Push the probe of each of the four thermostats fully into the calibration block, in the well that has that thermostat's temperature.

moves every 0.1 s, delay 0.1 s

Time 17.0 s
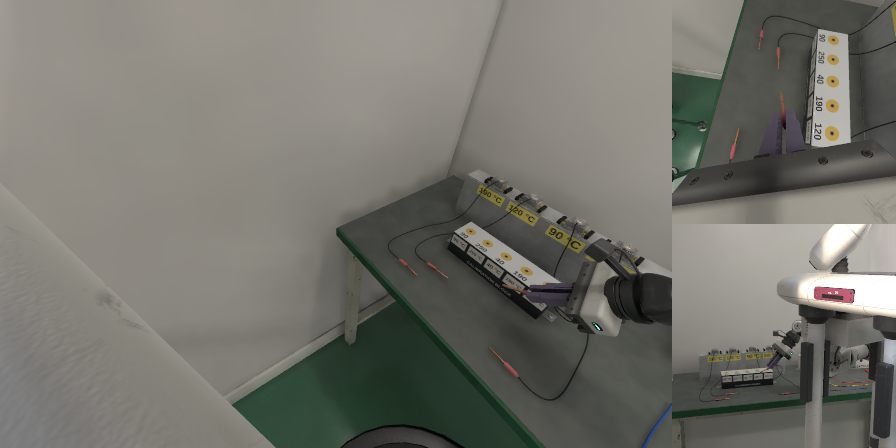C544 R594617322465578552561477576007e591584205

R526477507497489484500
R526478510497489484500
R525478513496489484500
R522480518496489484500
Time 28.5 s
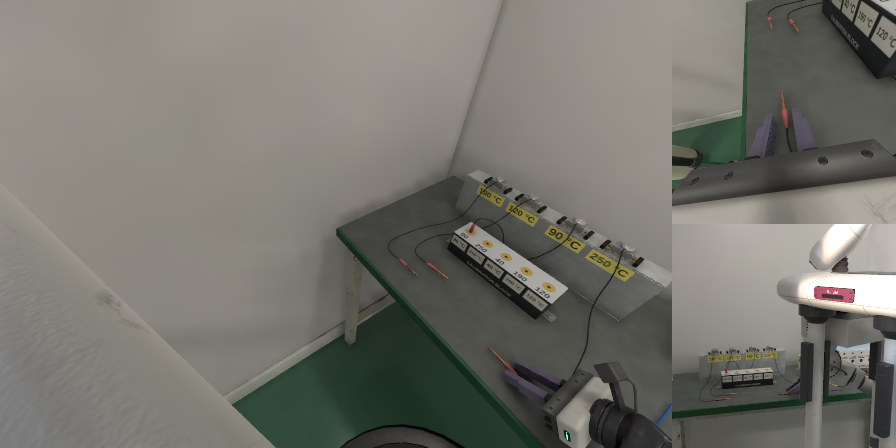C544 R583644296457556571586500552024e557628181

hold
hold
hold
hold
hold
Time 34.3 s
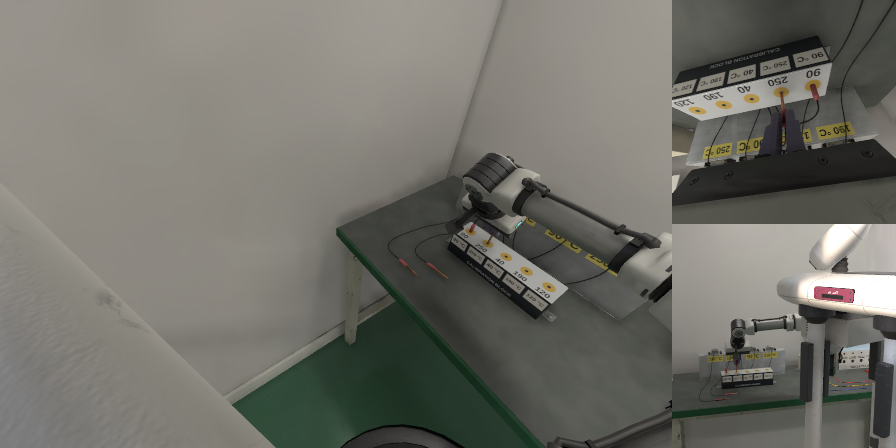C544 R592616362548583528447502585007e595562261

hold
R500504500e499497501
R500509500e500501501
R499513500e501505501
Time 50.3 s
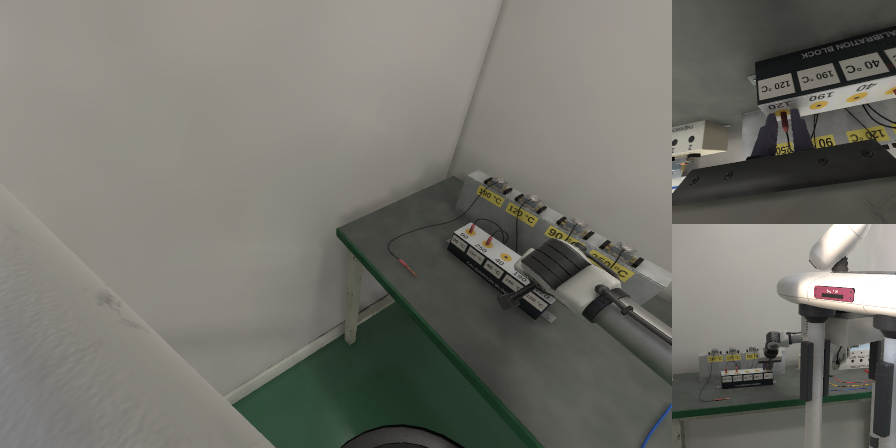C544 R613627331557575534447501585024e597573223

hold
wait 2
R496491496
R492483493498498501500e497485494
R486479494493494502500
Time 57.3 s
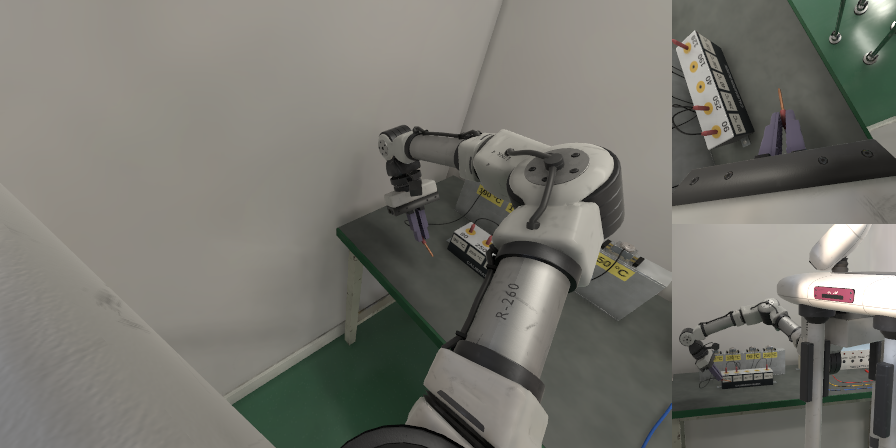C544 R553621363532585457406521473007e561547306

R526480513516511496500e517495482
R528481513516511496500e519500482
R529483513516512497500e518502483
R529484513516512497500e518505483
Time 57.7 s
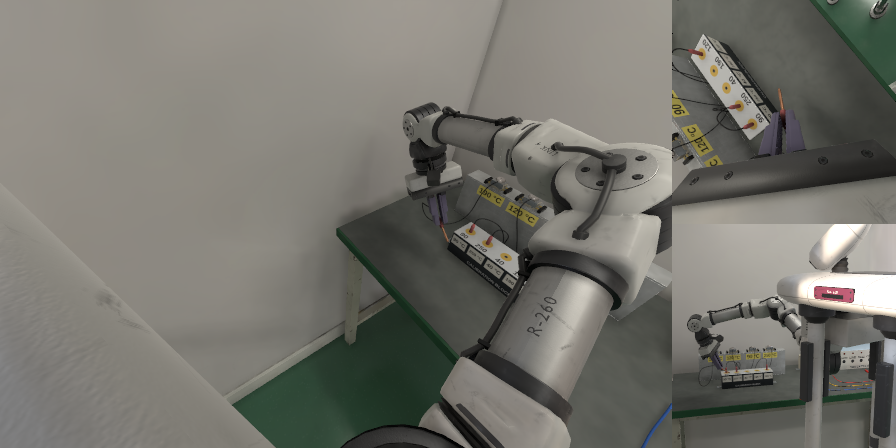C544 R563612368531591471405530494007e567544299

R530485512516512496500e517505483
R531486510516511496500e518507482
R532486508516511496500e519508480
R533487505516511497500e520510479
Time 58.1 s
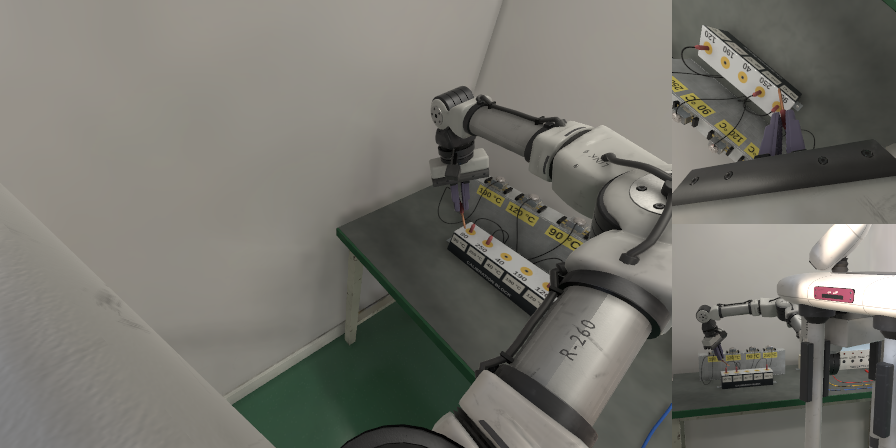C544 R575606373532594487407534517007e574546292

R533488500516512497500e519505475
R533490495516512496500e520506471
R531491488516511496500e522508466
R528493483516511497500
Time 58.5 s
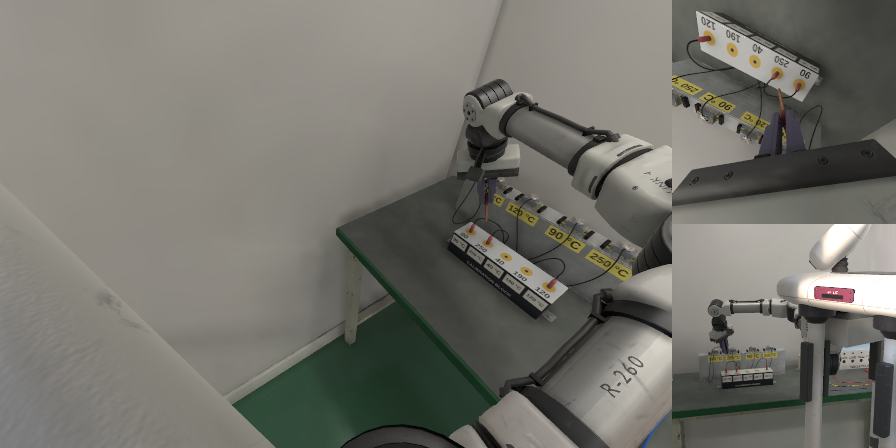C544 R588601373536593503414532539007e582549283

R525495477516511497500
R522498474516511497500
R519501471516511497500
R516504470516512497500e511501453
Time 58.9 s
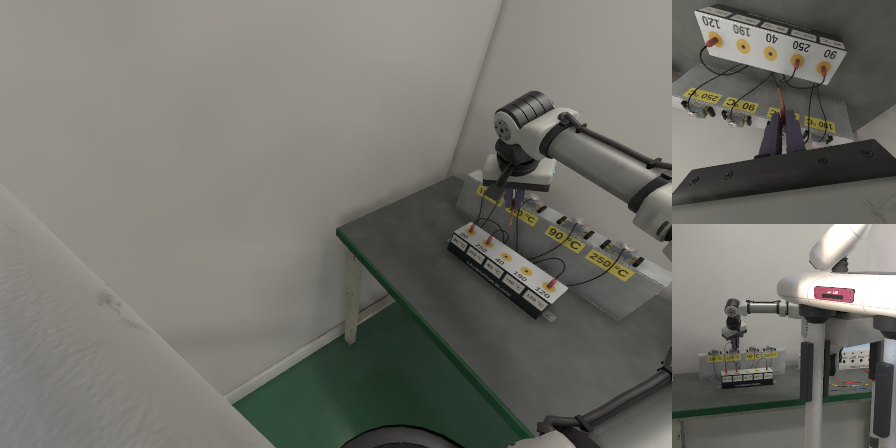C544 R599599365542589517423525558007e590551265

R513507469516512497500e508501454
R511510469515512497500
R509515470515511497500
R506519473515511497500
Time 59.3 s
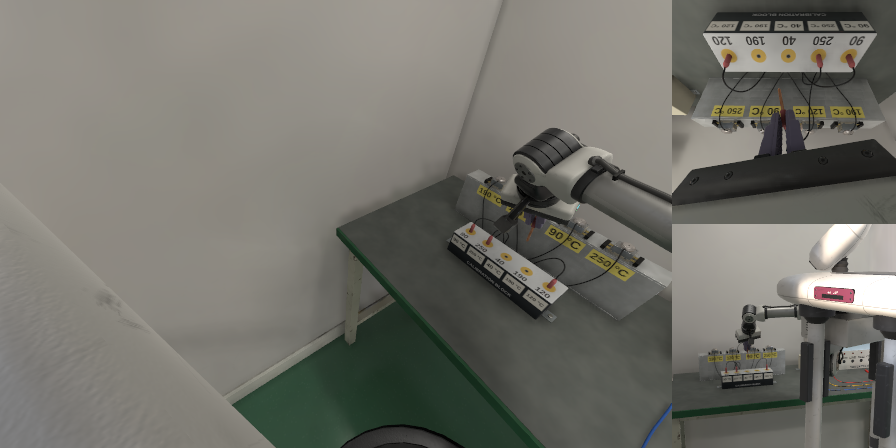C544 R605602352550582529435513575007e594552247

R502520478513509497500
R500518484510507498500
R499516490505504499500e502510490
R499513495502502500500e501505496
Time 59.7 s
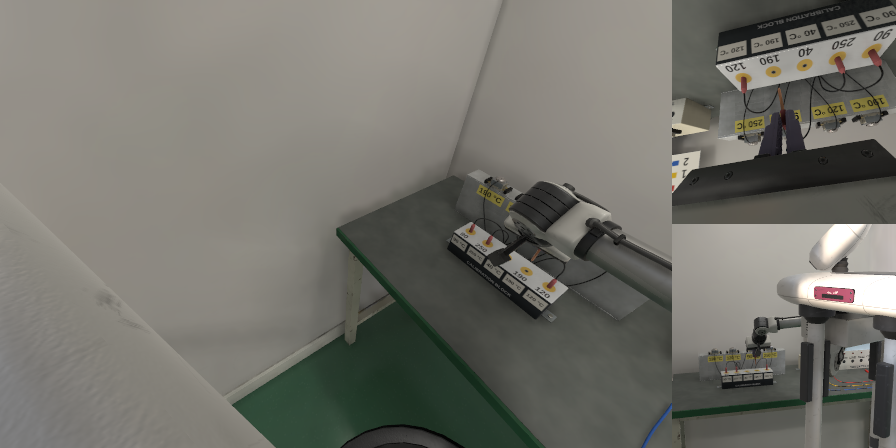C544 R606609343558573536446501584007e596559235

R499508498
hold
R500502500
hold
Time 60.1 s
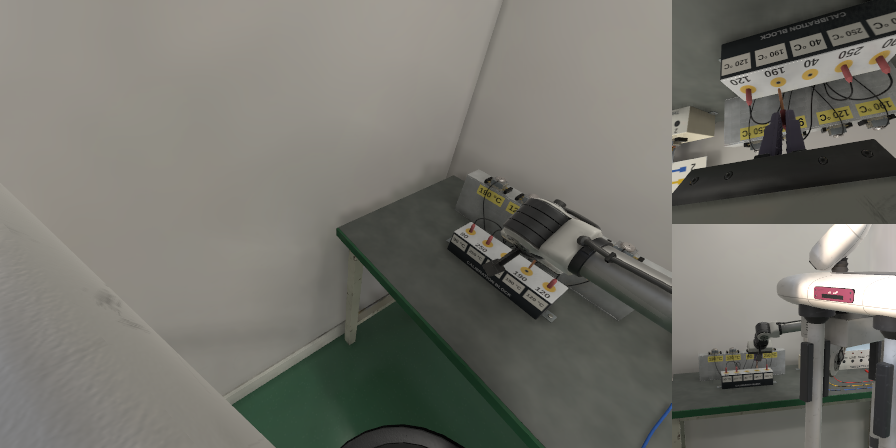C544 R606613341559572536447500585007e596560234

hold
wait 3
R500502501
R500504501
R499505500
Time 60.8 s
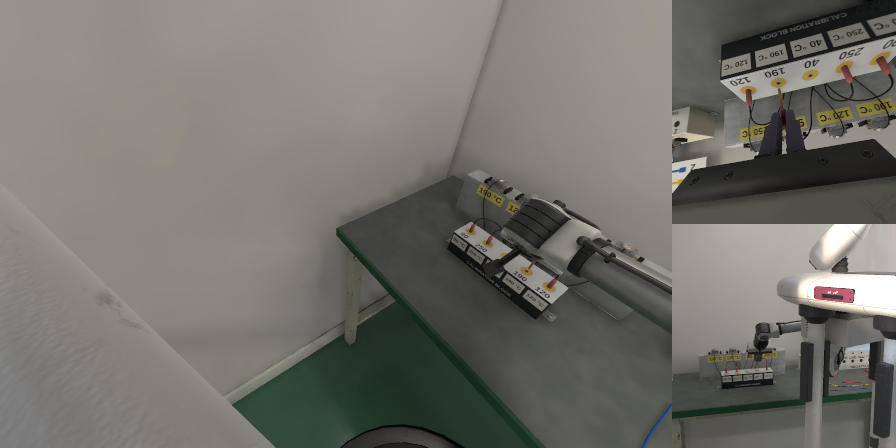C544 R606614341559572536447500585007e596560234

R499506500
R500506500
R501506500
R500506500
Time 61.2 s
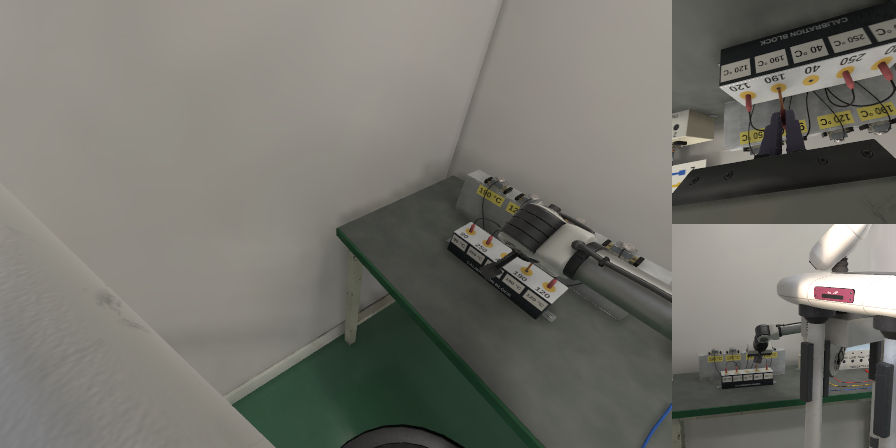C544 R606616342559572536447500585007e597562234

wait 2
R500500500
hold
R500501500
R500505500
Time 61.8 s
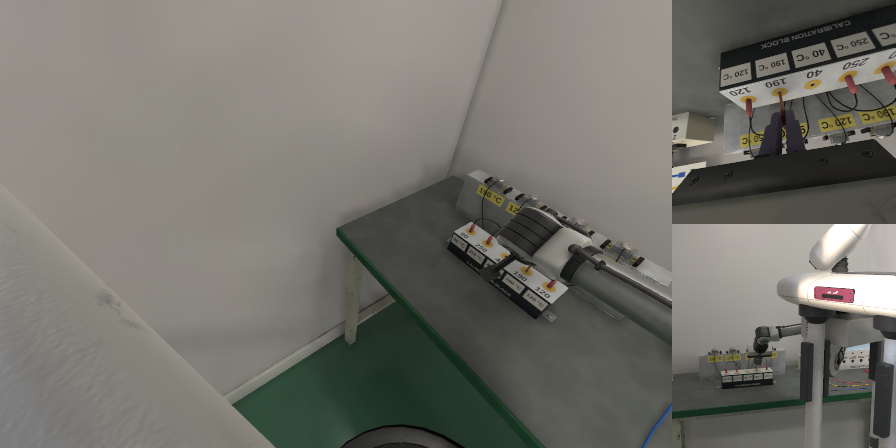C544 R606618342559572536447500585007e597563234

R500509500
R500512500e501504501
R499514500e501504502
R499514500e501506502
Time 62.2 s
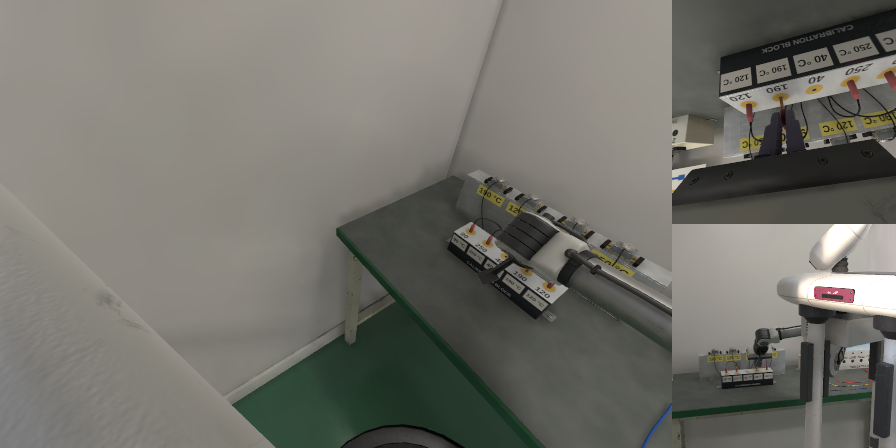C544 R606621342559572536447500585007e597564235

R499514500e501507502
R500514501
R500512501
R500509500
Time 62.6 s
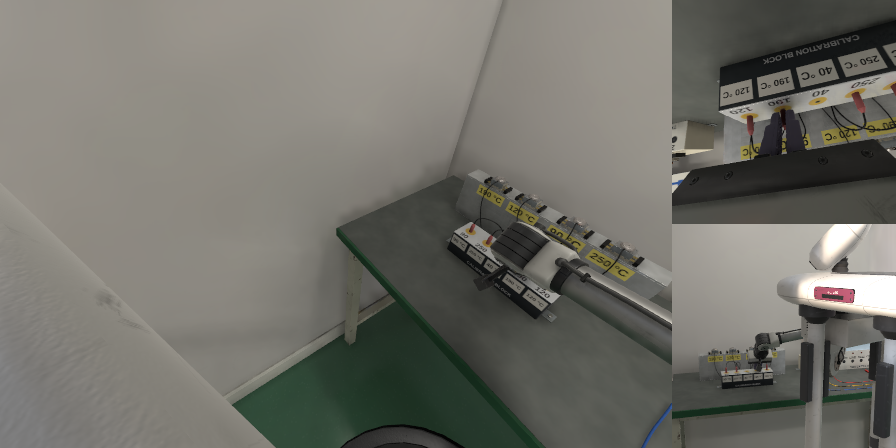C544 R606625342559572537447500585007e598566235

R499510500
R499511500
hold
hold
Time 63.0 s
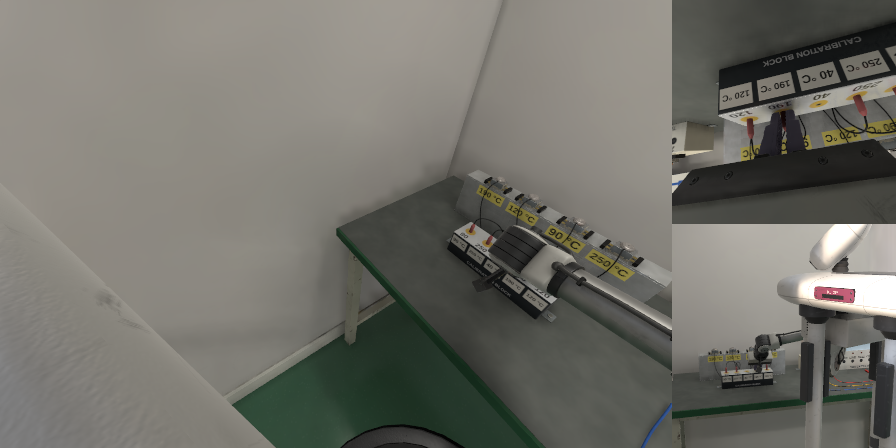C544 R606626342560571537447500585008e598568236

hold
R499504500
R499500500499500502517
hold
hold
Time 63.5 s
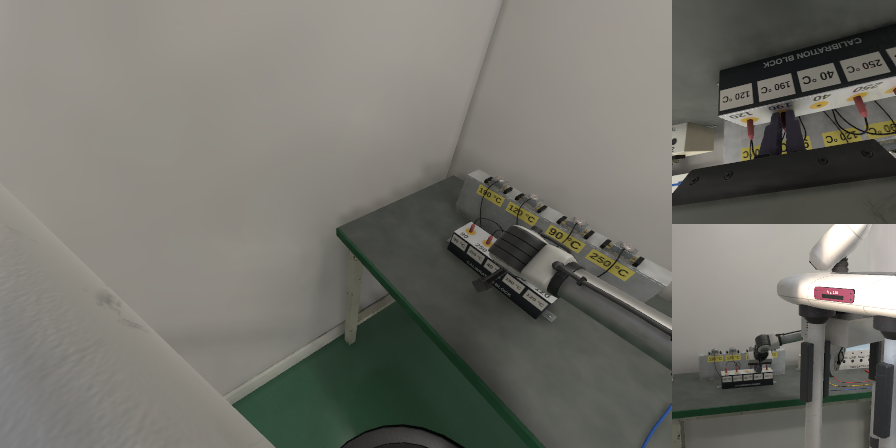C544 R606626341560571537447500585007e598567235

R500499500
R500498499
R495493496
R488486492499500501500e498488495
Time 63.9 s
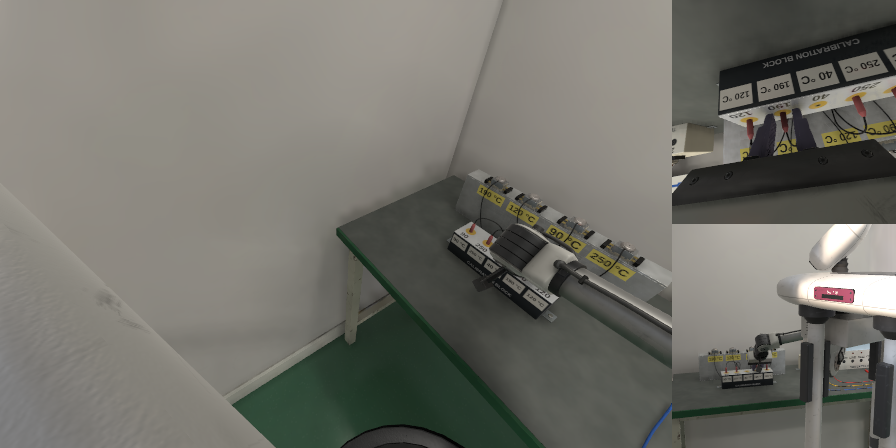C544 R606626341559572537447500585024e598567235

R478475490498500504500e496480496
R472468489496500507500e495476497
R472469490495500508500
R477475493495500507500
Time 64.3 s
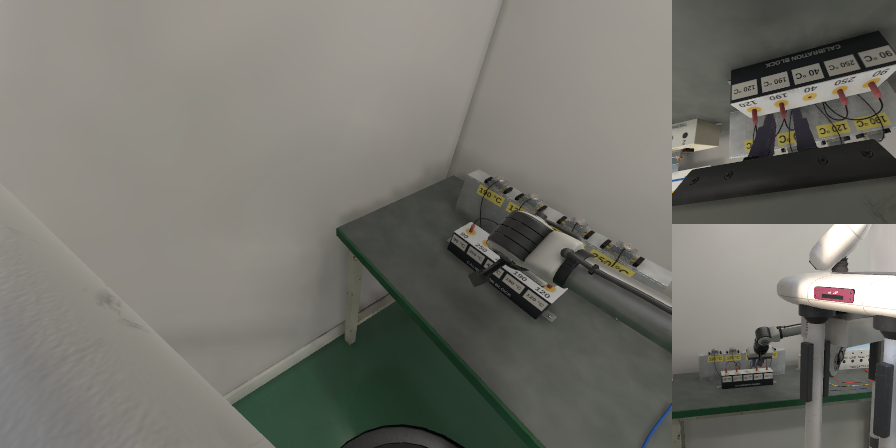C544 R598617338555576535447500585024e596561233

R483482496496500505500
R488488498498500503500
R494494499499500502500
hold
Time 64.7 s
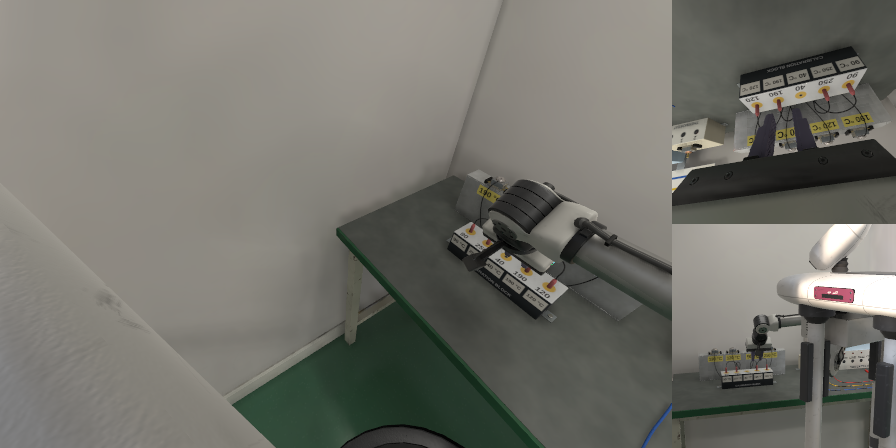C544 R590609336549581531447500585024e595556234

hold
hold
hold
hold
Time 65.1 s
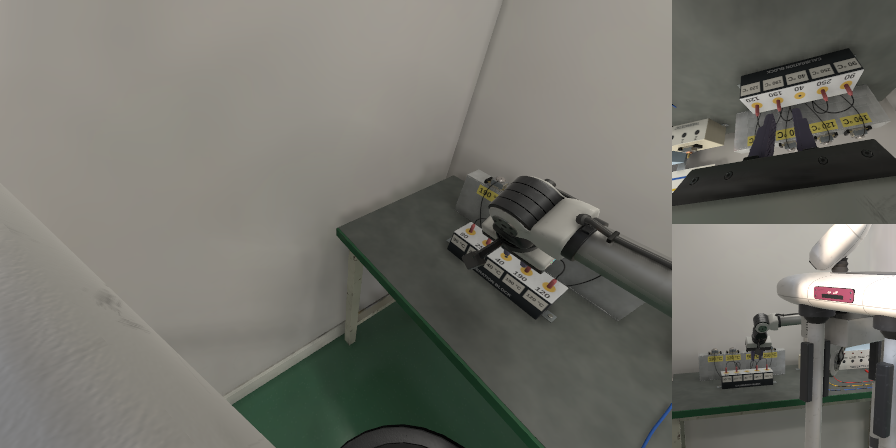C544 R590608336548582530447500585024e595556234

hold
hold
hold
hold
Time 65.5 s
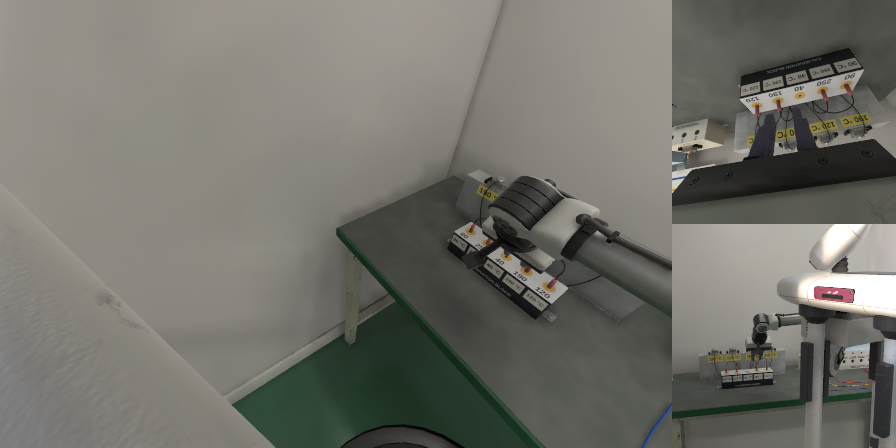C544 R590608336548582530447500585024e595556234

hold
hold
hold
hold
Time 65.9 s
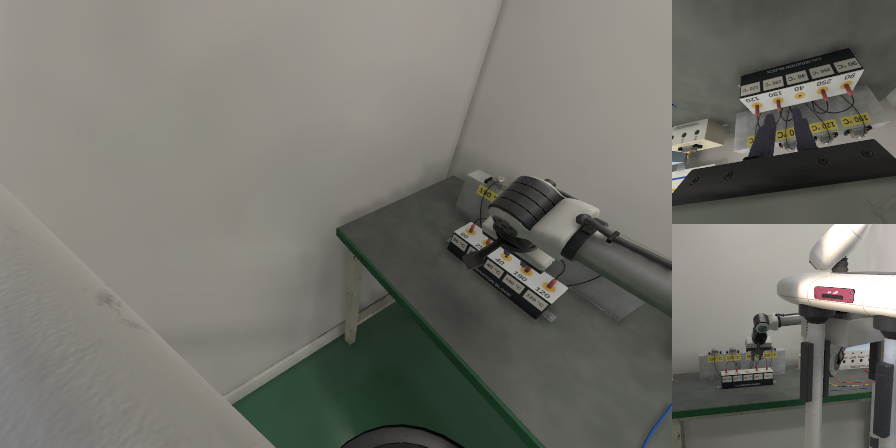C544 R590608336548582530447500585024e595556234

done
